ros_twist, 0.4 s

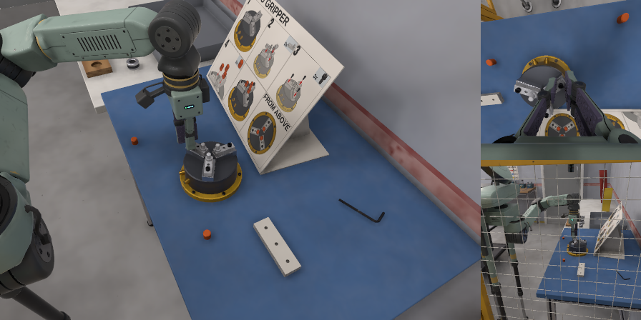R 569 145 103, 0 0 -100, 12 99 0, 15. Camera 419 -334 601, 33 57 -75, 88 -47 4

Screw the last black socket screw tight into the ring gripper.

twist: {linear: {x: 0.002, y: -0.011, z: -0.001}, angular: {x: 0.00, y: 0.00, z: 1.51}}
gripper: {position: 0.015}
